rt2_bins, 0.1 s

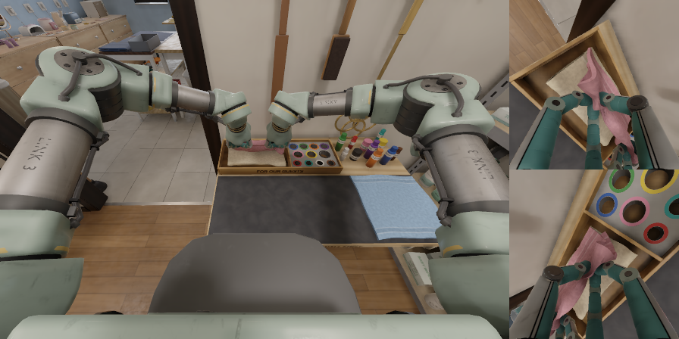R 629 -84 97, 45 0 -89, -89 0 -45, 2, tips 0 -12 146, 6 4 144, -5 5 144. L 628 56 98, 45 0 -89, 89 0 45, 3, tips 0 12 144, 7 -5 142, -6 -5 142. Base. Head 0 49. Camera 105 0 542, 66 0 -75, 0 -100 0

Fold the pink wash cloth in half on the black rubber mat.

0 128 128 132 128 136 128 202 128 128 128 128 128 128 128 128 128 129 128 133 128 136 128 225 128 128 128 128 128 128 128 128 128 128 128 128 128 128
